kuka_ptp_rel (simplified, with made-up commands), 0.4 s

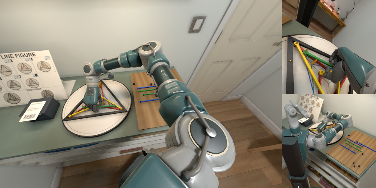R joints 92 37 -109 81 138 -77 -102, 487 -83 30, -7 8 -99, -68 73 11, 8, tips 18 30 106, 18 62 108, 6 44 73, -10 41 66, -21 39 59. Torso joints 626. Base. Head -45 51. Camera 107 -57 522, 44 -44 -78, -71 -71 0

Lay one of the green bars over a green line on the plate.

PTP_REL {A1 2.41, A2 2.87, A3 0.88, A4 3.10, A5 -0.33, A6 -1.71, A7 1.83}
GRIP(7.7)
SET_thumb({thumb_x 0.0, thumb_y 3.6, thumb_z 0.0})
